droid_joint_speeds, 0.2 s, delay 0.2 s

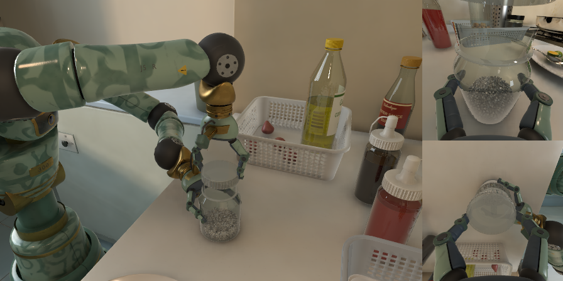R joints 112 -1 -108 43 114 -90 -142, 510 13 129, 0 0 -100, -100 -6 0, 53, tips 0 -34 96, 0 30 97. L joints 46 34 -59 107 -4 -34 146, 509 14 47, 85 -49 -17, -50 -87 0, 63, tips 0 36 96, 0 -37 97. Torso joints 356. Camera 657 -338 392, -36 80 -48, 91 40 -2

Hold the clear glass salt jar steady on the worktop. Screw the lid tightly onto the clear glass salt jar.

[0.01, -0.01, 0.01, 0.02, 0.00, 0.00, 0.03, 0.54, 0.000, 0.000, 0.000, 0.000, 0.000, 0.000, 0.00, 0.00, 0.00, 0.00, 0.00, 0.00, 0.00, 0.43, 0.000, 0.000, 0.000, 0.000, 0.000, 0.000, 0.000]
